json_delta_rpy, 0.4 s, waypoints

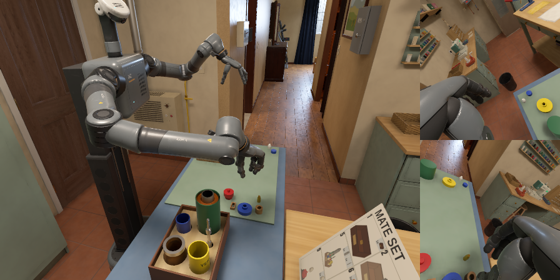R 631 -339 191, 0 0 -100, 74 67 0, 30, tips 17 22 124, 26 69 124, 6 69 125, -13 40 67. L 567 215 377, 0 0 -100, -100 0 0, 96, tips 17 13 122, 29 -106 123, 6 -107 125, -18 -107 121. Base. Camera 589 -1010 663, -12 88 -46, 99 11 -4

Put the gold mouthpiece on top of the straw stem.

{"right": {"position": {"x": 52.7, "y": 50.7, "z": -100.8}, "rotation": {"roll": 0.1, "pitch": -0.3, "yaw": -11.1}, "grip": 0.29, "thumb": {"thumb_x": 0.3, "thumb_y": 1.9, "thumb_z": -0.2}, "index": {"index_x": -0.1, "index_y": 0.3, "index_z": 0.0}, "middle": {"middle_x": 0.0, "middle_y": -1.7, "middle_z": -0.3}, "ring": {"ring_x": 0.0, "ring_y": 0.0, "ring_z": 0.6}}, "left": {"position": {"x": 0.2, "y": -0.1, "z": -0.2}, "rotation": {"roll": -0.1, "pitch": 0.0, "yaw": 0.0}}}
